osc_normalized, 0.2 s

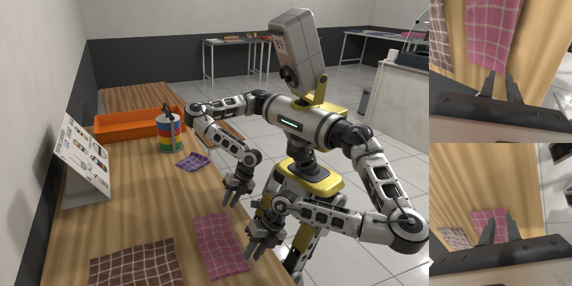R 343 -50 53, 38 -13 -91, -86 31 -41, 24. L 428 181 53, 38 -13 -91, -86 31 -40, 24. Base. Camera 848 592 760, -50 -73 -48, -82 57 0

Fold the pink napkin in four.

[0.007, -0.012, 0.007, 0.025, 0.045, -0.055, 0.49, -0.013, -0.001, 0.008, 0.007, 0.051, 0.055, 0.49, 0.000, 0.000, 0.000]
